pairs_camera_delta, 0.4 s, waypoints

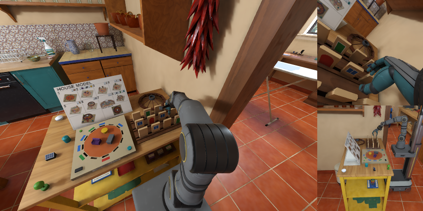R 64 34 702, 0 73 68, -13 -67 73, 38, tips 13 13 105, 18 64 106, 3 63 105. Base. Camera 614, 0 -76 -65

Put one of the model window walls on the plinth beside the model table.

position x=-32 y=-4 z=+17 rotation rx=-0.6 ry=-12.7 rz=-11.2 grip=-8 thumb thumb_x=+0 thumb_y=+6 thumb_z=-1 index index_x=+0 index_y=-6 index_z=-1 middle middle_x=+0 middle_y=-3 middle_z=+0 | base forward=+0 left=+0 turn_left=+0.0
